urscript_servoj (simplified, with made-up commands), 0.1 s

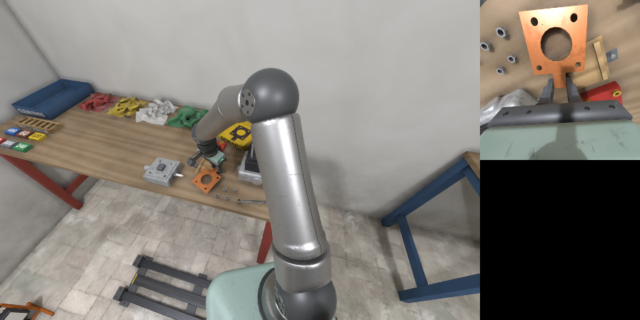R joints -6 36 19 105 -32 41 94, 545 148 41, 12 -13 -98, 75 66 0, 24. Torso joints 470. Head -10 48. Camera 10 137 679, 65 -11 -75, -17 -99 0
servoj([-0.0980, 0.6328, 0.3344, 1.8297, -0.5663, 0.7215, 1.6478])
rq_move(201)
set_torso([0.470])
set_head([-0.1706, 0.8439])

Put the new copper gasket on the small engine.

servoj([-0.0681, 0.5968, 0.3723, 1.8156, -0.5410, 0.7789, 1.5538])
rq_move(254)
set_head([-0.1730, 0.8437])
